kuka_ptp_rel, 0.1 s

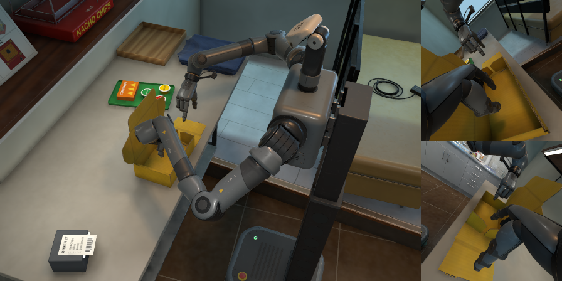R joints 46 66 -52 101 116 -56 -55, 536 -145 992, -4 18 -98, 11 98 18, 71, tips 20 -12 122, 29 105 124, 6 44 77, -13 40 67. L joints 31 42 -29 106 78 -78 -39, 537 105 992, 1 -2 -100, -10 99 -2, 17, tips 16 -23 124, 26 -70 125, 6 -44 75, -13 -41 67. Torso joints 751. Base. Camera -21 1153 2205, 23 -67 -70, -94 -35 2

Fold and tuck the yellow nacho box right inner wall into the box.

R: PTP_REL {A1 0.01, A2 0.07, A3 -0.09, A4 -0.04, A5 -0.15, A6 -0.09, A7 0.00}
R: GRIP(66.7)
R: SET_thumb({thumb_x -0.1, thumb_y 3.5, thumb_z 1.0})
R: SET_index({index_x -0.5, index_y -5.5, index_z 0.5})
L: PTP_REL {A1 -0.31, A2 -0.26, A3 -0.40, A4 -0.62, A5 -0.23, A6 0.46, A7 -0.87}
L: GRIP(17.8)
